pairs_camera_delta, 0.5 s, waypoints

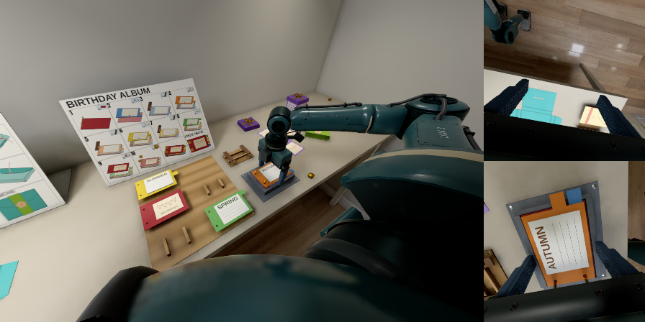R 105 39 586, 1 72 69, 55 58 -61, 96. L -553 361 -36, 0 72 70, -84 38 -39, 110. Base. Head -33 44. Camera 471, 0 -72 -69

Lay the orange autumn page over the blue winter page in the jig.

R: position x=-2 y=-15 z=-11 rotation rx=-0.4 ry=+0.0 rz=+0.1 grip=+14 | L: position x=+0 y=+0 z=+0 | base forward=+0 left=+0 turn_left=+0.0
